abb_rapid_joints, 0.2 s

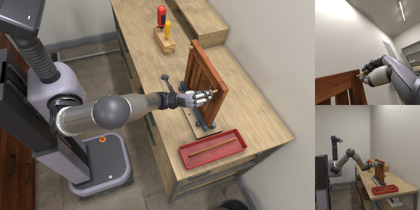R joints 145 30 17 123 10 98 19, 570 -229 296, 100 0 0, 0 -81 59, 9, tips 13 29 104, 20 50 105, 6 51 105, -8 36 47. Torso joints 700. Base. Camera 259 -578 877, 18 52 -84, 95 -32 1
MoveAbsJ [144.7,29.7,17.0,122.7,10.3,97.7,19.0], vmax, fine, tool0;
g_MoveTo 8.5;
Set_thumb [12.7,29.2,104.5];
Set_index [20.1,50.0,105.4];
Set_middle [5.5,50.7,105.5];
Set_ring [-8.3,36.0,47.3];
Set_torso [699.6];
Set_base [0.0,0.0,0.0];

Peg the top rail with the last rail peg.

MoveAbsJ [144.0,29.4,17.3,121.7,10.3,97.3,19.0], vmax, fine, tool0;
g_MoveTo 0.0;
Set_thumb [13.6,40.4,101.0];
Set_index [19.0,45.0,103.8];
Set_middle [5.2,44.3,103.0];
Set_ring [-8.2,35.2,47.8];
Set_base [0.0,0.1,0.0];
